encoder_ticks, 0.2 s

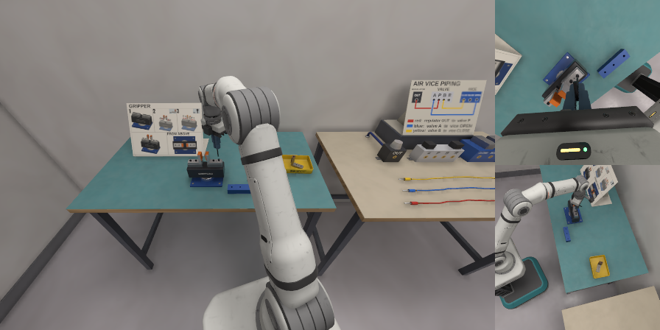R joints -6 34 75 0 72 -117, 673 69 205, 0 0 -100, -84 -55 0, 4. Torso joints 490. Base. Head -17 41. Camera 5 126 669, 72 -22 -66, -29 -96 0
1975,2434,2897,2048,2864,718,4,490,0,0,2048,1859,2519

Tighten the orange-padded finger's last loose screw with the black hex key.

1975,2435,2899,2047,2862,719,0,490,0,0,2048,1859,2518
